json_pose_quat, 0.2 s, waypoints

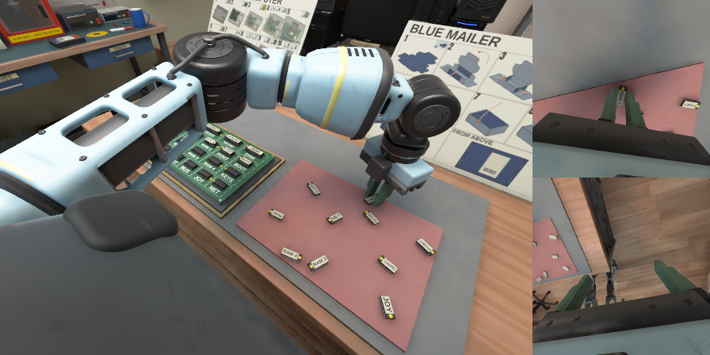R 436 -317 283, 0 0 -100, 0 -100 0, 110. L 572 66 32, 0 0 -100, -45 -90 0, 15. Base. Head 39 46. Camera 190 51 411, 53 44 -73, 63 -77 0
{"right": {"position": [0.436, -0.317, 0.283], "rotation": [0.000, 1.000, 0.000, 0.000], "gripper": 0.110}, "left": {"position": [0.572, 0.066, 0.032], "rotation": [0.001, 0.973, -0.229, 0.000], "gripper": 0.015}, "base": [0.000, 0.000, 0.000], "head": [0.686, 0.811]}

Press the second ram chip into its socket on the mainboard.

{"left": {"position": [0.572, 0.066, 0.033], "gripper": 0.009}, "head": [0.684, 0.811]}
